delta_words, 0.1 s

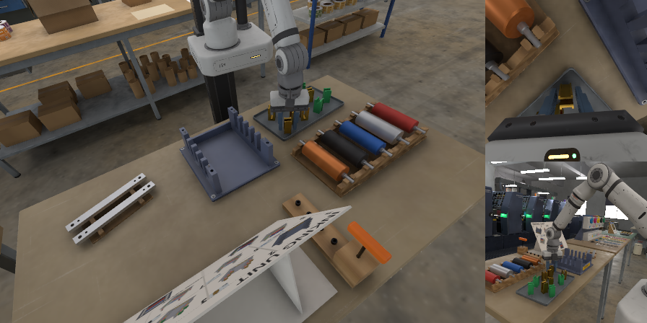R 99 521 633, 0 100 1, -100 0 4, 35. Base. Camera 552, -7 73 68, 100 9 0

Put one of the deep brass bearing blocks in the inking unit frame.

R right 0 close 35
